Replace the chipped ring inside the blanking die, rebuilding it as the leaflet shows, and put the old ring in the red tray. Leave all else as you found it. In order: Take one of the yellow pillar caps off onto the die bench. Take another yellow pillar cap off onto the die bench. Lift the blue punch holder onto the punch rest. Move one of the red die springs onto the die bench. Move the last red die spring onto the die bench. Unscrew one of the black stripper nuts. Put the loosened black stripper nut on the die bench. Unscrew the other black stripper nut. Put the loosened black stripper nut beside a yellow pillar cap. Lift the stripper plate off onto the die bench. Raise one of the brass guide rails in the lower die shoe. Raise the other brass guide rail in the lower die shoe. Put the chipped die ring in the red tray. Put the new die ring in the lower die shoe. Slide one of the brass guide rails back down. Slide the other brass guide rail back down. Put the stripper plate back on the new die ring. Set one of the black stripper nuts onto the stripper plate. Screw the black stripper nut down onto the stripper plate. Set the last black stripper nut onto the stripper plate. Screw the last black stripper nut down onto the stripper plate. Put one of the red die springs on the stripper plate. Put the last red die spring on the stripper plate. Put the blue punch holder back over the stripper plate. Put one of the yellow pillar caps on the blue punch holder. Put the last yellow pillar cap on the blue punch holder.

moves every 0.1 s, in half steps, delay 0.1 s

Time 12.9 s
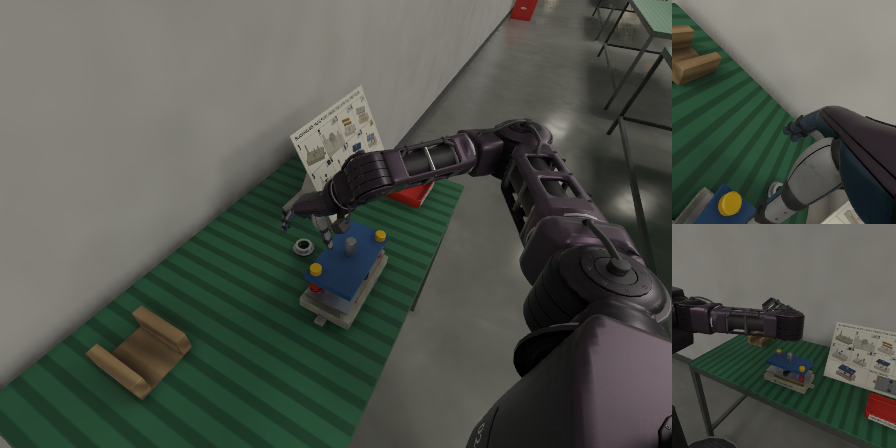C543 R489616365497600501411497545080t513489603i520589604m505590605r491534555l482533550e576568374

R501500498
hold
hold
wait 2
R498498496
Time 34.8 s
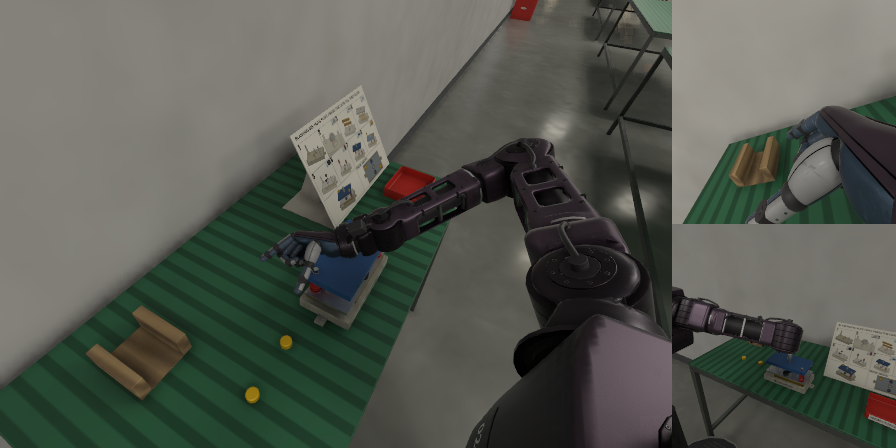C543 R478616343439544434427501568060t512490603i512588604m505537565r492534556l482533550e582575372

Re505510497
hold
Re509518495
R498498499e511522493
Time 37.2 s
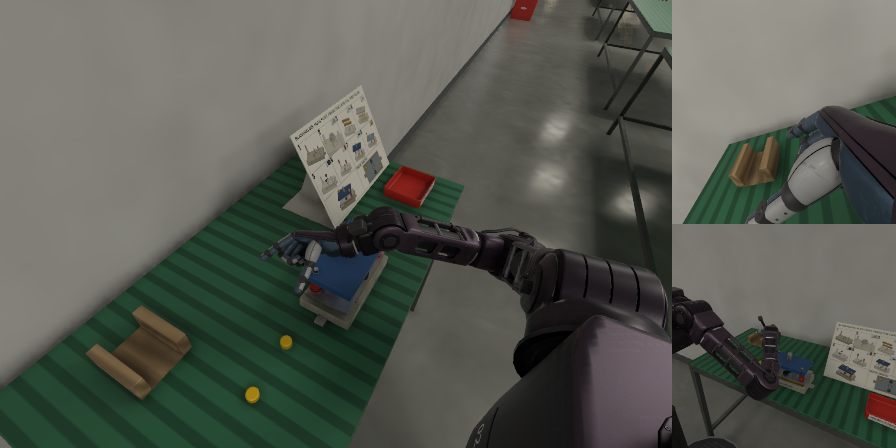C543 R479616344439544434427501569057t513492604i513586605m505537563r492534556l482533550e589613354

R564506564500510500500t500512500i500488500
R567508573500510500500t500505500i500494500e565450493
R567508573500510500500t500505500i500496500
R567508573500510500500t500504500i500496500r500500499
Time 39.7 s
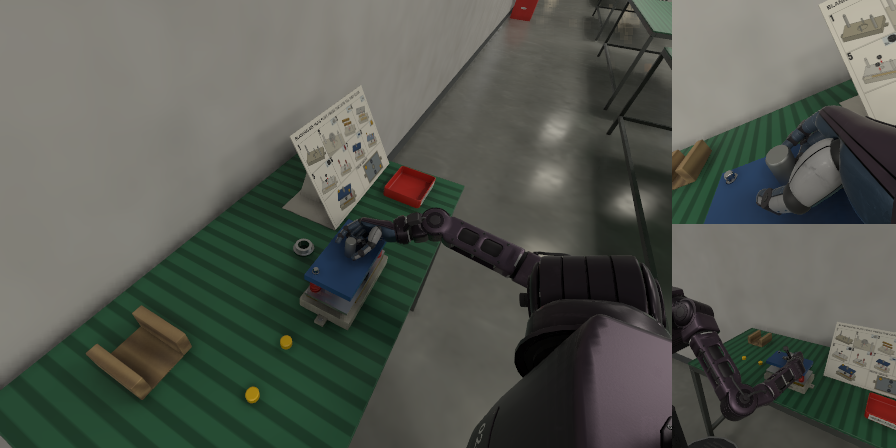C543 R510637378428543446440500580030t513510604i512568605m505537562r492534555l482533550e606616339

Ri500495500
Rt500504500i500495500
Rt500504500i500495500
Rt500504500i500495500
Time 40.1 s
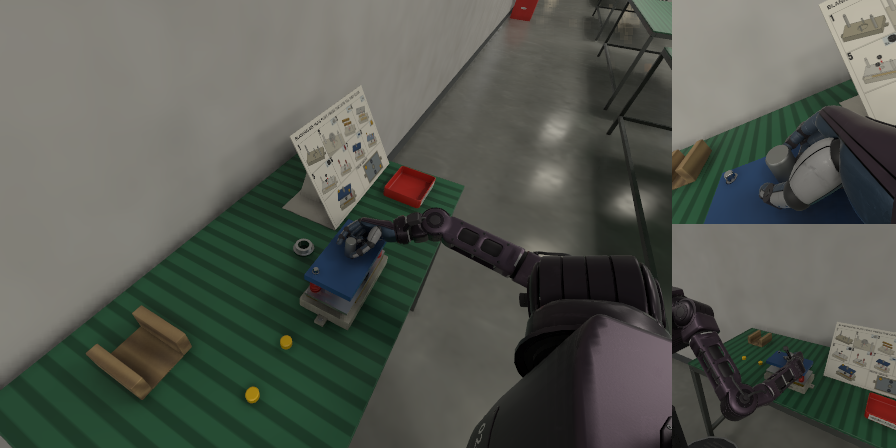C543 R510637378428543446440500580021t513516605i512562605m505537562r492534555l482533550e606616339

Rt500504500i500495500
Rt500504500i500495500
Rt500504500i500495500
Rt500505500i501495500
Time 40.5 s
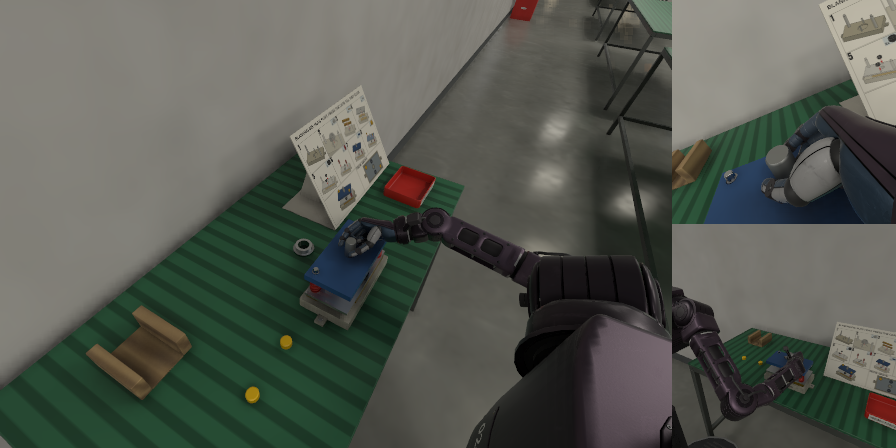C543 R510637378428543446440500580013t513521605i513556605m505537562r492534555l482533550e606616339

Rt500505500i501495500
Rt499500500i501495500
Rt500499500i500495500
Rt500502499i500498500
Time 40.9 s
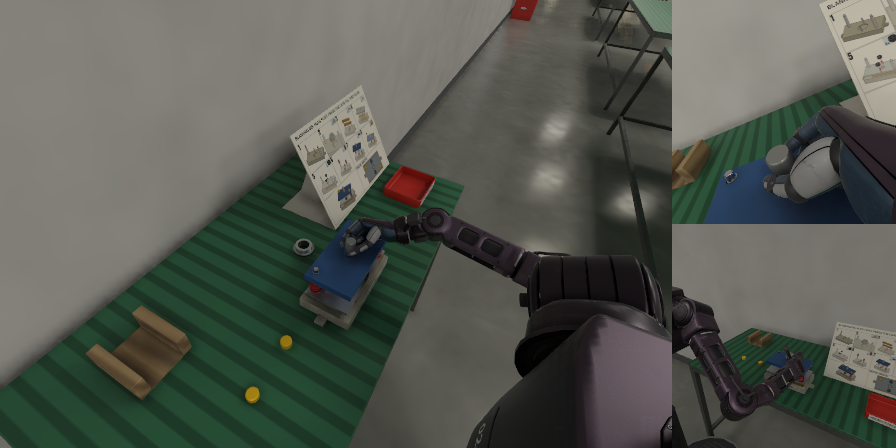C543 R510637378428543446440500580007t513523605i514551605m505537562r492534555l482533550e606616339

Rt502521493i503484493m500500499r500500499l500500499
Rt504536483i506469481m500500497r500500497l501500498
Rt505540478i507465475
Rt503533484i504473483m500500498l501500498
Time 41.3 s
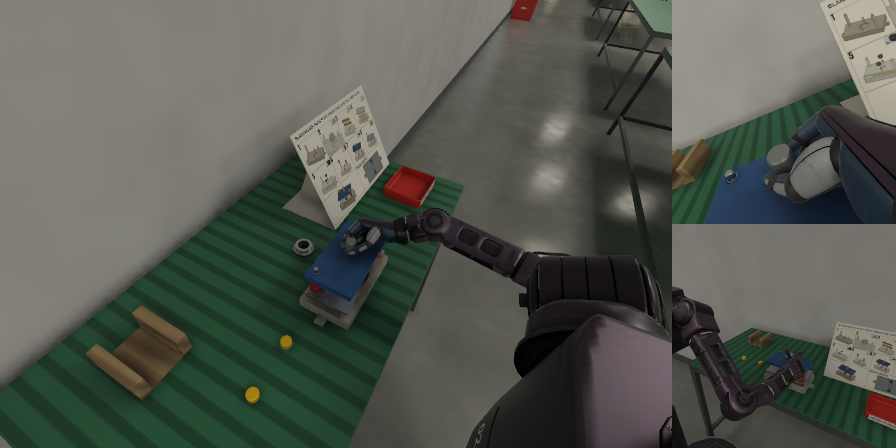C543 R509637377428544446440500580002t513527604i515546604m505538559r492534554l482533549e606616339

Rt505535480i506471480m500500498r500500498l500500498
R502498501t505539477i507468477m500500498r500500498l500500498
Rt506541473i508466473m500500498r500500498l500500498
Rm500500498r500500498l500500498
R500498503t506539474r500500498
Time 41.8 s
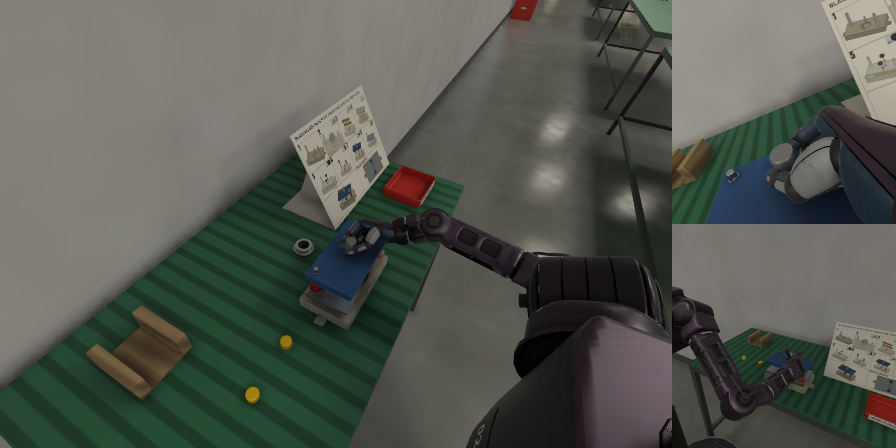C543 R509637377428544446440500580000t513529603i515544603m505539555r492534551l482533546e606616339

R499496502i508467475r500500498l500501498
R496492499
R496488499
R494480498i508468475r500501499l500501499
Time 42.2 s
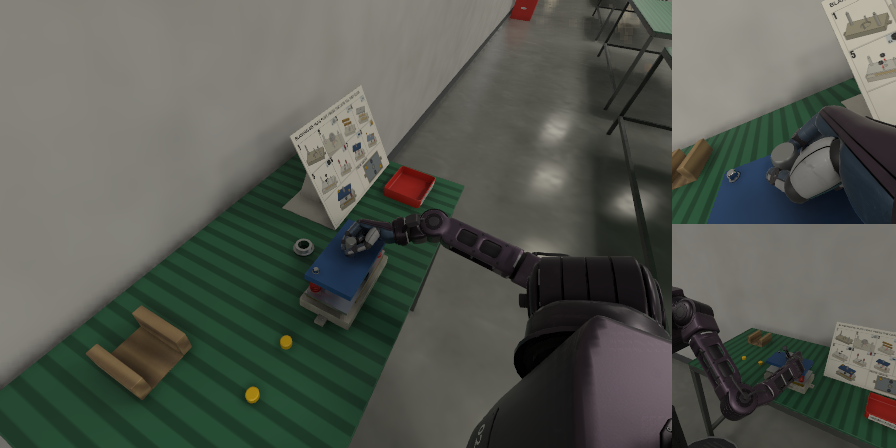C543 R509637377428543446440500580000t514530603i515543602m505540553r492534549l482534544e606616339

R497470497
R497464497e510476516
R498464499
R500460500m500498500r499501499
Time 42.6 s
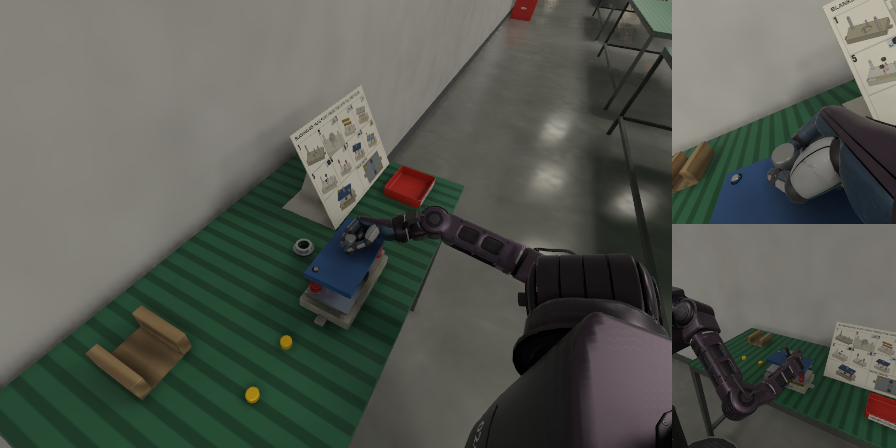C543 R508634377428543446440500580000t513530603i514543602m505540553r492534548l482535543e607614341

R503460500
R501468498
hold
hold
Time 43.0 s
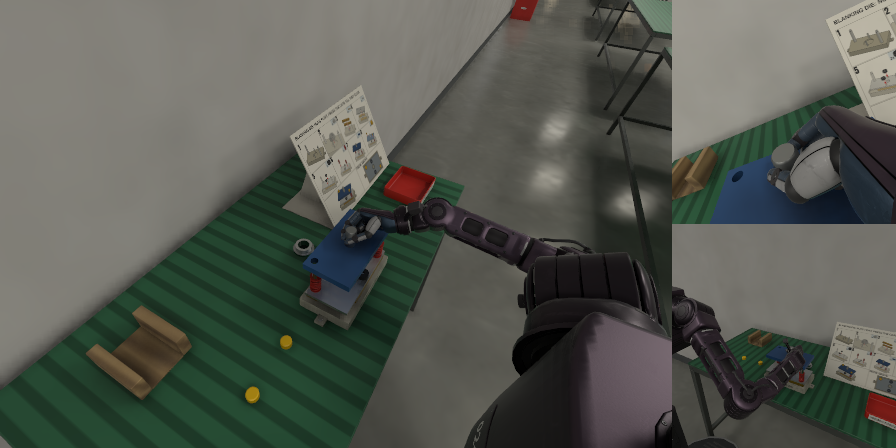C543 R508628377428543446440500580000t513530603i514543602m505540553r491535547l482535543e609610343

hold
Ri508469476r500501500
hold
R504492495
R504492495503500497500
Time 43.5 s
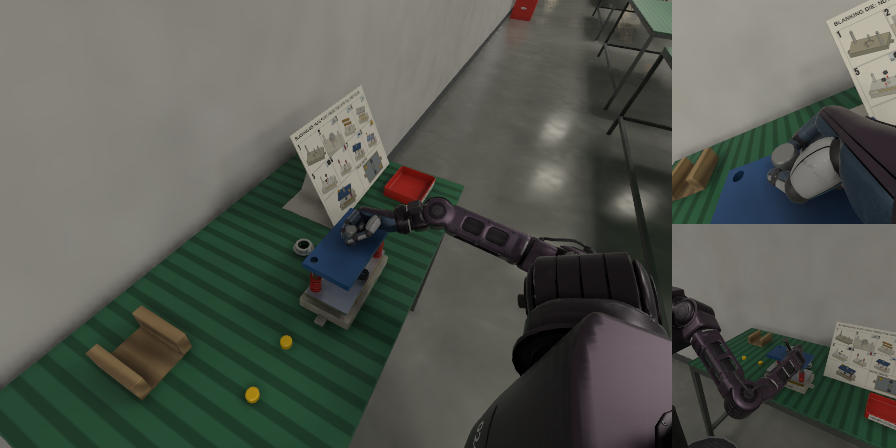C543 R508628377428543446440500580000t513530603i514543602m505540553r491536547l482535543e609610343

hold
hold
hold
R493474492
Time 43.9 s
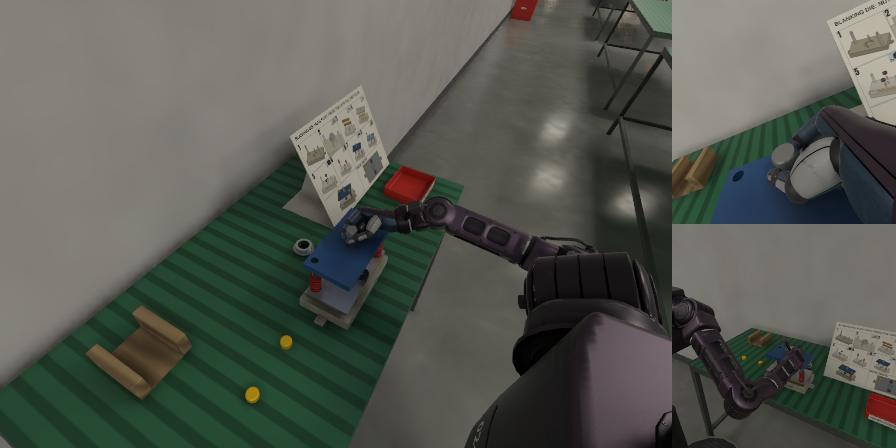C543 R509628377428544446440500580000t513530603i514543602m505540553r491536547l482535543e609609343

R480452486
R458434476t508539473i508469477
R441430468
R432430463500498500500
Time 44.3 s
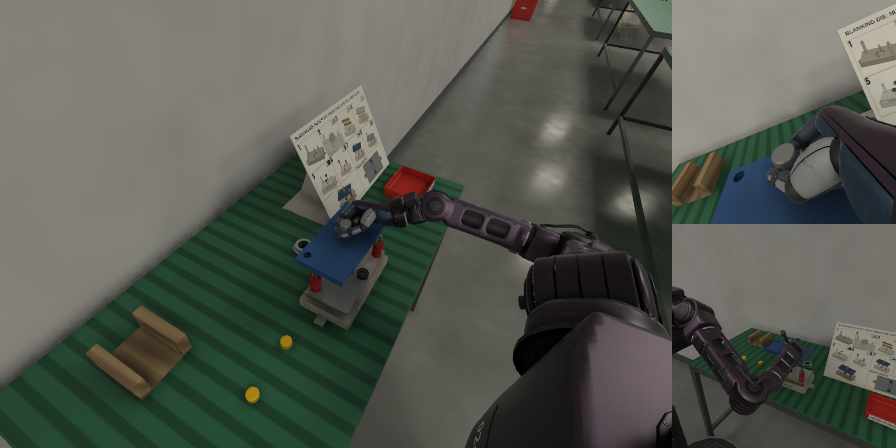C543 R503620374428544446440500580000t513530603i514543602m505540553r491536547l482535543e609605347

R435436463
R435456463
R431478462
R420494459e427540520
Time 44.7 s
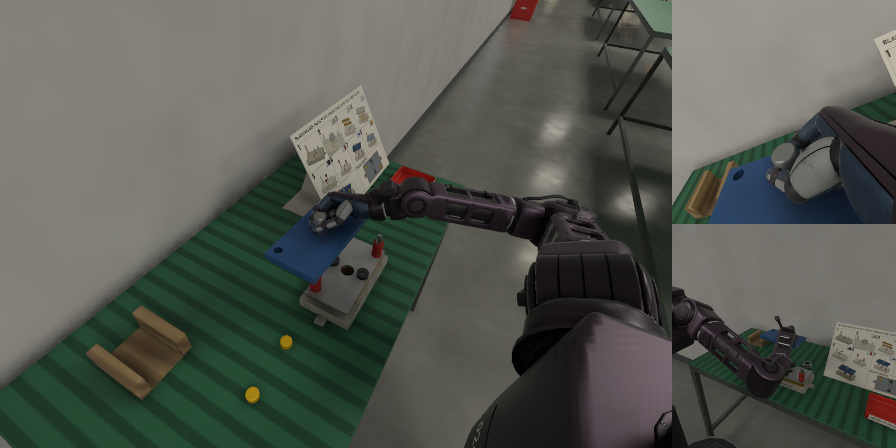C543 R490611367429544445439501579000t514530603i514543602m505540553r491536547l482535543e603596358

R408502454e411572505
R402508449500500500500e397588491
R399512447e391582481
R400514445t505538475i508468475e389574472
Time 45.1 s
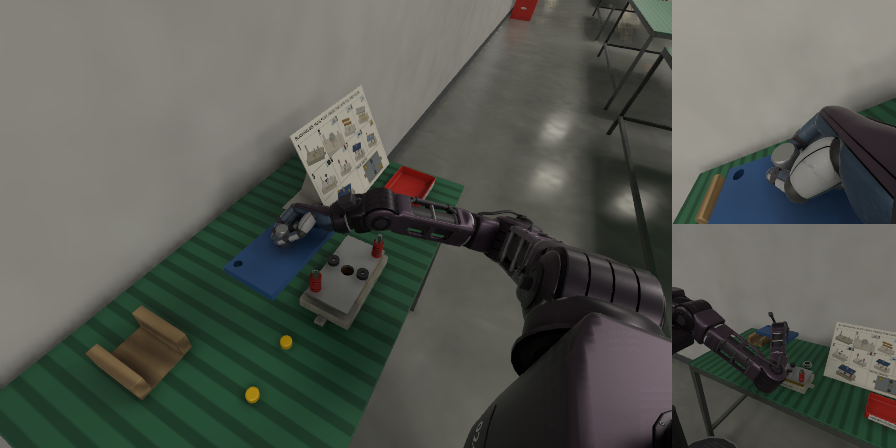C543 R472613358429543445439501579000t514530602i514543602m505540552r491536547l482535543e586608359

R400514445502500501500e388562466
R399514444e389552462
R399514444500498500500e392540459
R400514442e394530456
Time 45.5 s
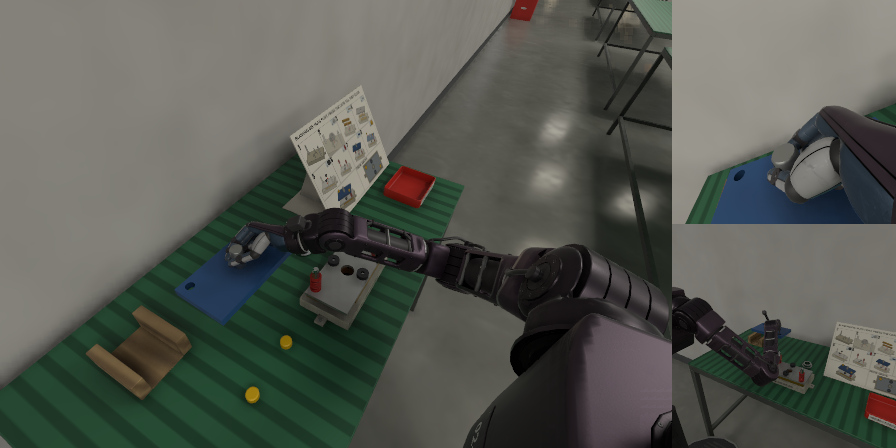C543 R452618348429542444439501579000t513530602i515543602m505540552r491536547l482535543e564621353

R399514441e397522452
R399514441e399514449
R400514442e401506448
R400514442e404496447
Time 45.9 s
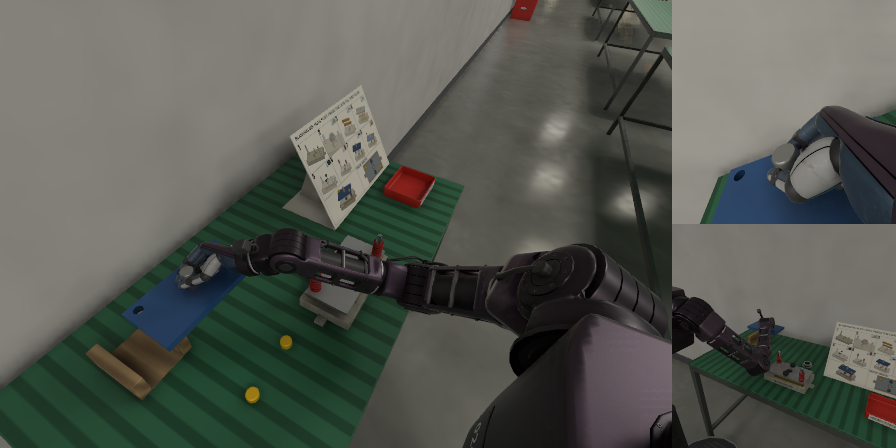C543 R432623338429542443438502579000t513530602i515543602m505540552r491536547l482535543e544626343

R400516442502498501500
R405526443
R415540449t507538474
R436560458
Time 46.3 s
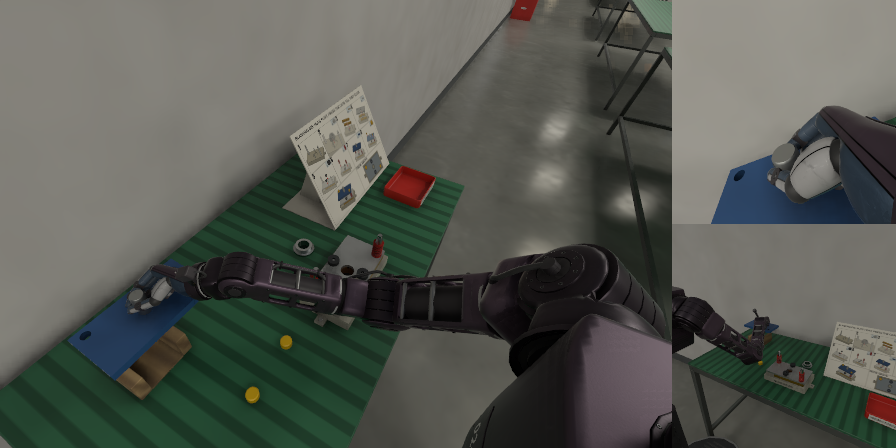C543 R412629328429541443438501578000t513530602i515543602m505540552r491536547l482535543e527625333

R459572472
R481568482
R494552488
R501530493
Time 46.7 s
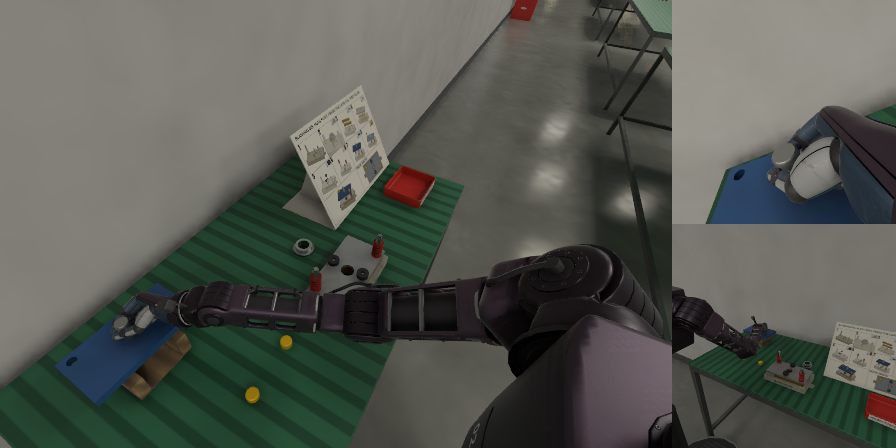C543 R405644324429541443438501578000t513530602i515543602m505540552r491536547l482535543e518623326

R502516494
R501504496
hold
hold
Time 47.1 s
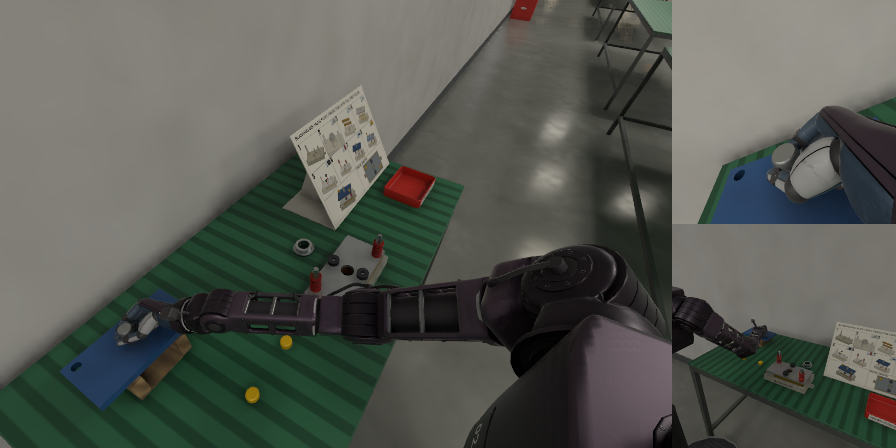C543 R405647324429541443438500578000t513530602i515542602m505540552r491536547l482535543e517622325

R503506497498500499500t504531483i506475483m500499500
R505506497t501511496i502490496
R507504498t500499500i500501500m500500501
R507504501t500497500i499503500
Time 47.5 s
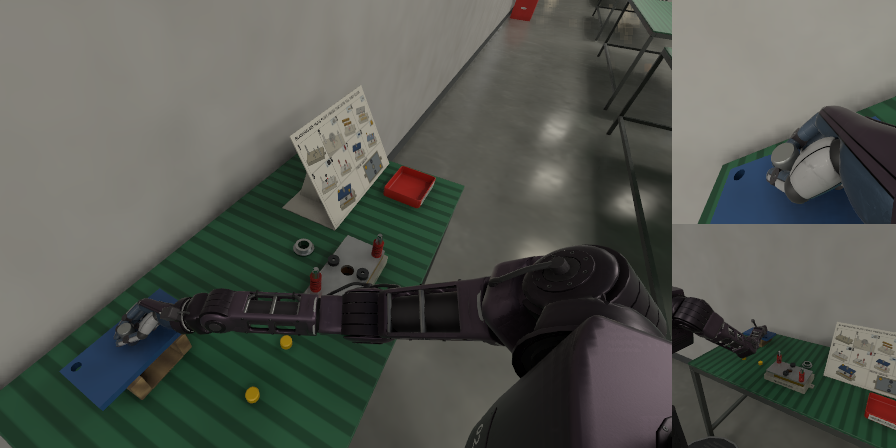C543 R405647324429541443437501578000t514530603i516544603m505540552r491536547l482535543e517622325

R509504502t500496500i499503500
R509504502t499483501i498519502m500499504r500500501l500500503
Rt499482501i497523501m500497505r500498505l500499503
Rt499488501i497520501m500499505r500499504l500498507
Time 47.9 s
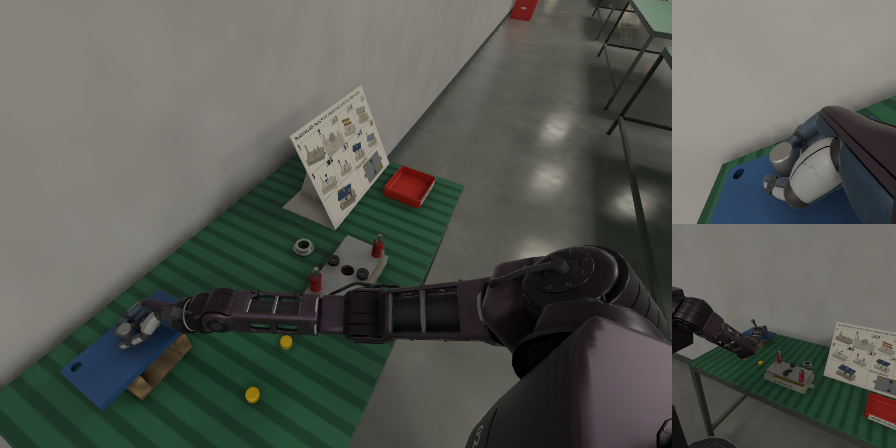C543 R406647324429541443437501578016t513519604i514557605m505539555r491536548l482535544e518622326

Ri499506500m500499505
Rm500499504r500498503l500500506
Rm500499504r500498503l500500505
Rr500499502l500500505
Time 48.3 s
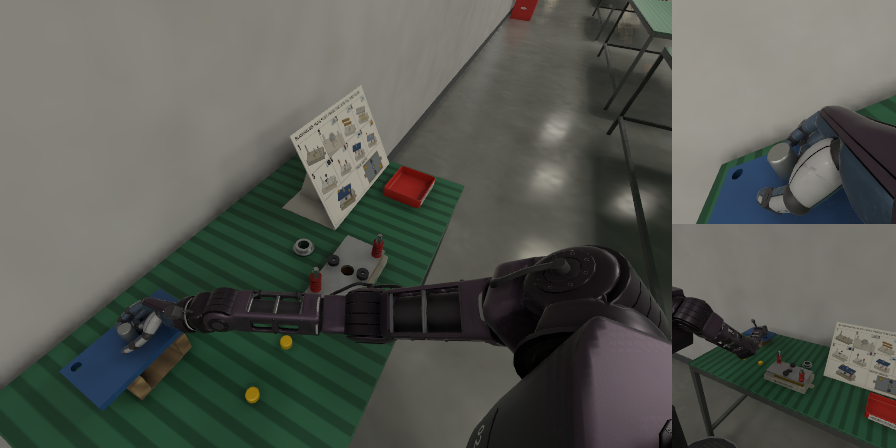C543 R406647325429541443438501578029t513511604i512568605m505537560r492533553l482533550e518622326

Rm500500503r500500501l499500503
R504494501t500488500i500511500m500501503r500501501
R511472506t500487500i500513500m500501503
R512448507l500501500
R510434503t500496500m500500499l500500497
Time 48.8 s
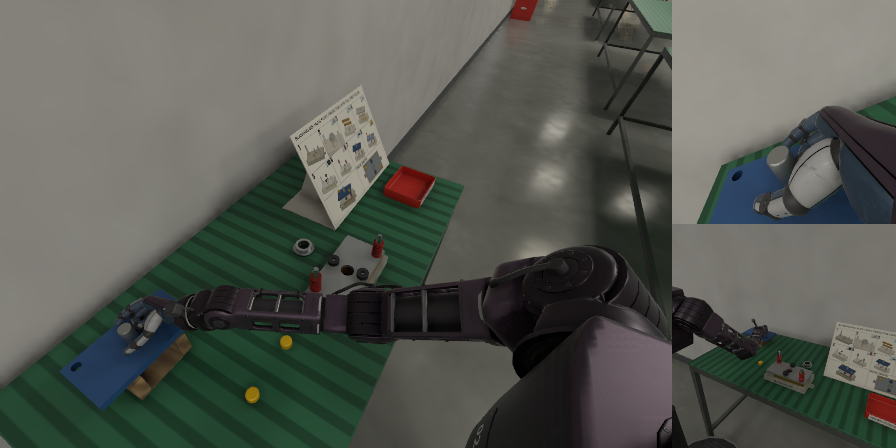C543 R407645325429541443438501578042t512502604i512577605m505537563r492534556l482532554e519623326

R504444498
R501468498l501500498
Rl501500499
hold
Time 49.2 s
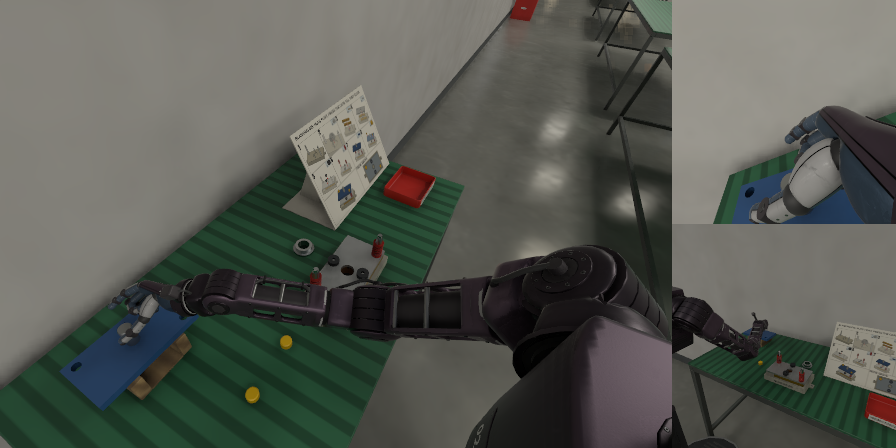C543 R408635326429541443438501578048t513498604i512581605m505537562r492534556l482533551e520623328

hold
Ri501500500
Rt500498500i502502501m500500510
Rt500495500i505506500m499509528
R500498497t500493499i506507499m499533539
Rt500494499i505505499m500550530
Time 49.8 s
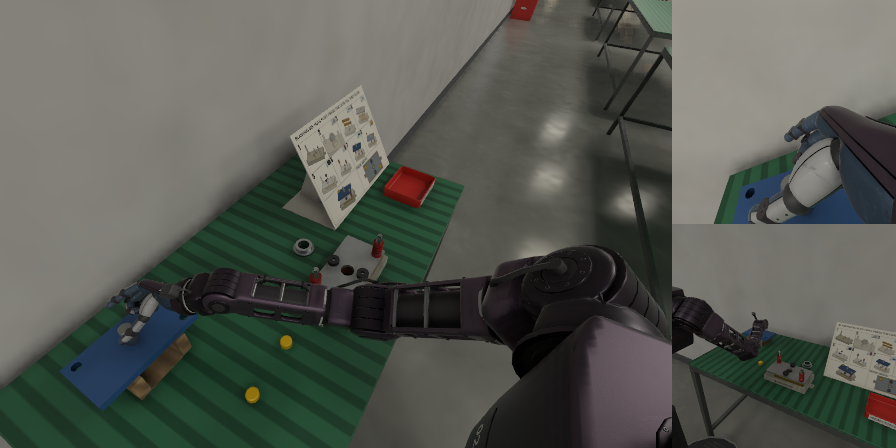C543 R408635326429541443438501578052t512496605i515584605m505537575r492534556l482533551e521623328

Rm501539514
Rm501524502
hold
hold
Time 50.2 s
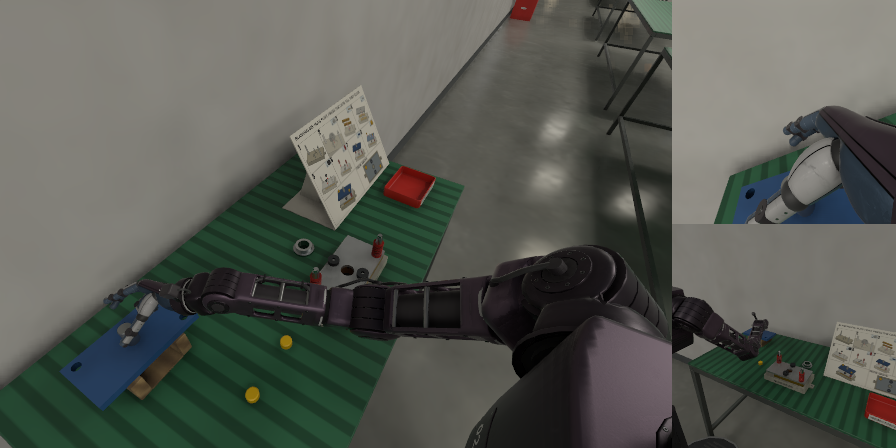C543 R408635326429541443438501578080t512490603i520589604m505586606r492534556l482533551e520623328

R526494509506496492500t500511501i500488501m500489499e520498529
R555488521514492483500t500516501
R585484535522488476500i500488500m500489500
R598484541526486472500t500511500i500490500m500488500
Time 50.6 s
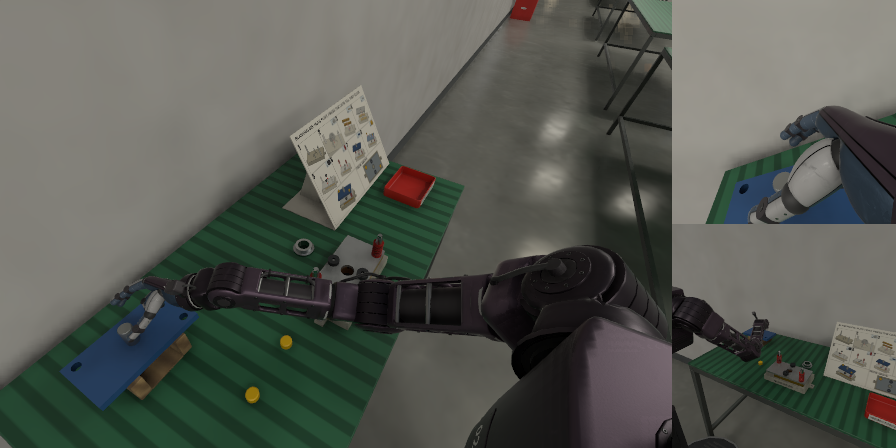C543 R412634328433547443436501577067t513499605i519579606m505580605r492534556l482533551e524623333

R606488544528484469500i500490500m500488500
R606490544531484468500t500506500i500496500m500495500
R607490543532484470500t500501500i500501500
R607490543531484471500t501512498i500496499m500496499r500500499l500500499
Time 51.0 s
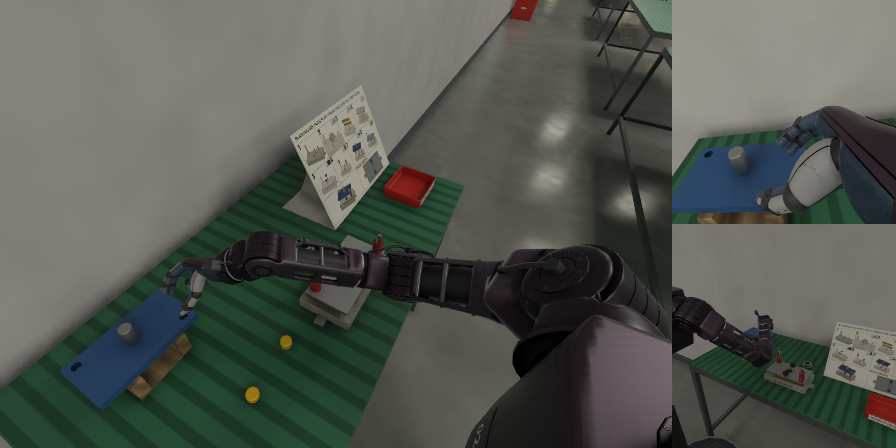C543 R432632337448568448430501571045t513510605i519568605m505568605r492534556l482533551e537620347

R607492543531482471500t500502500i500497500m500497500r500499500e571448568
R606492544531482471500t501513498i500492499m500492499r500500499
R607492546534484471500t500496501i500500501m500500501r500500501
R607492543534484474500i500501500
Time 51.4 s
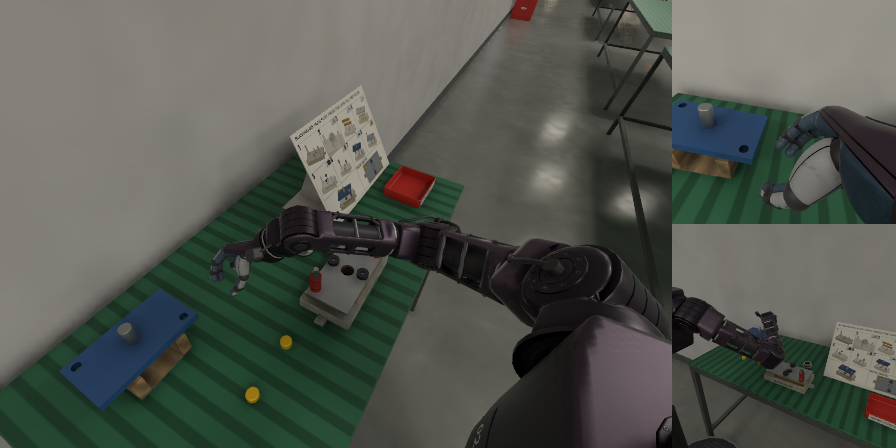C543 R453631347468586460423500563035t513517604i520565605m505565605r492533555l482533550e551611360

R608492541536484475500
R605492542536484475500
R604494540535484477500
R597498540533484478500
